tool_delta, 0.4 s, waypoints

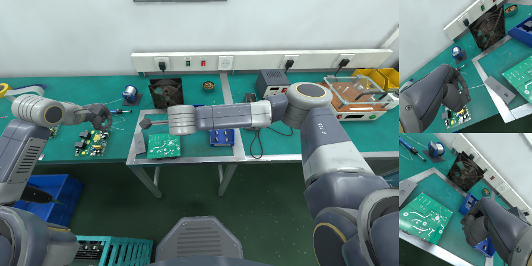R -67 491 362, 0 100 4, -10 -4 99, 0, tips 21 44 80, 18 48 125, 6 44 74, -10 40 66, -22 39 60. L -344 471 367, 8 100 0, 5 0 -100, 0, tips 18 -40 107, 19 -50 108, 7 -45 64, -10 -42 57, -22 -41 52. Base. Head -2 54. Camera 604, 0 81 58, 100 0 0

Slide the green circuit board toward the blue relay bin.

R579497528504500500500t500500500i500500500m500500500r500500501l500500500 L500500500500500500501t501495498i501504497m500500500r500501500l500500500 B500500500
